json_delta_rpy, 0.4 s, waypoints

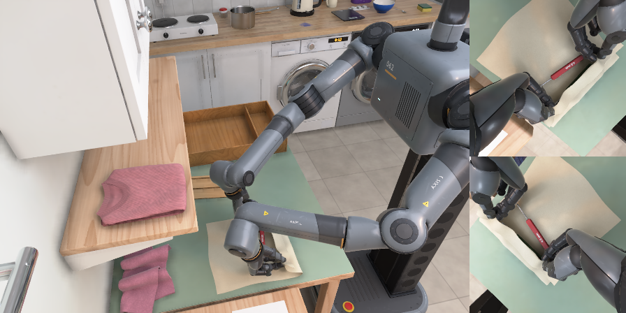R 514 55 864, -85 -1 -53, 51 22 -83, 0, tips 17 44 120, 25 58 125, 6 56 123, -13 42 58. L 508 211 861, -85 -2 -53, -52 19 83, 0, tips 17 -38 123, 24 -51 125, 6 -49 125, -14 -42 56. Base. Camera 681 720 1699, -9 -76 -64, -99 16 -5

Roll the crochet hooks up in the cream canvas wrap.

{"right": {"position": {"x": 0.0, "y": -0.2, "z": 0.5}, "rotation": {"roll": 0.0, "pitch": 0.1, "yaw": 0.0}, "grip": 0.23, "thumb": {"thumb_x": -0.9, "thumb_y": -17.5, "thumb_z": 3.5}, "index": {"index_x": 1.0, "index_y": 7.0, "index_z": 0.0}, "middle": {"middle_x": 0.0, "middle_y": 8.9, "middle_z": 1.5}, "ring": {"ring_x": 0.2, "ring_y": -1.4, "ring_z": 9.1}}, "left": {"position": {"x": -0.1, "y": -0.3, "z": 0.2}, "grip": 0.01, "thumb": {"thumb_x": 3.7, "thumb_y": -25.9, "thumb_z": -11.5}, "index": {"index_x": -1.0, "index_y": 16.2, "index_z": -7.1}, "middle": {"middle_x": 0.0, "middle_y": 12.0, "middle_z": -7.2}, "ring": {"ring_x": 0.2, "ring_y": 0.3, "ring_z": 0.7}}}
